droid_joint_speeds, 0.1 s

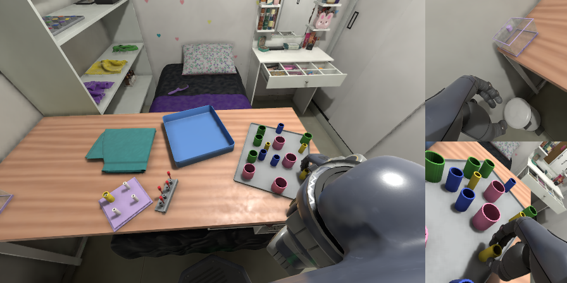R joints 88 13 -11 99 31 -87 -46, 253 -554 49, 0 0 -100, 91 -43 -1, 15, tips 15 32 124, 24 64 125, 6 61 124, -10 40 61, -21 40 55. L joints 85 26 -44 118 10 -100 19, 342 494 166, 0 0 -100, -61 -80 0, 29, tips 14 -25 124, 24 -69 125, 6 -69 125, -10 -40 66, -21 -39 60. Torso joints 656. Base. Head -26 49. Camera 102 -35 665, 59 -29 -75, -44 -90 0

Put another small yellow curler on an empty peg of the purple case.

[-0.02, 0.17, 0.03, 0.16, 0.03, -0.29, 0.16, 1.00, 0.001, 0.016, 0.005, 0.000, 0.000, 0.000, 0.000, 0.000, 0.000, 0.000, 0.000, 0.000, 0.000, 0.000, 0.000, 0.00, 0.00, 0.00, 0.00, 0.00, 0.00, 0.00, 0.70, 0.000, 0.000, 0.000, 0.000, 0.000, 0.000, 0.000, 0.000, 0.000, 0.000, 0.000, 0.000, 0.000, 0.000, 0.000, 0.000, 0.000, 0.000, 0.00, 0.00, 0.00]
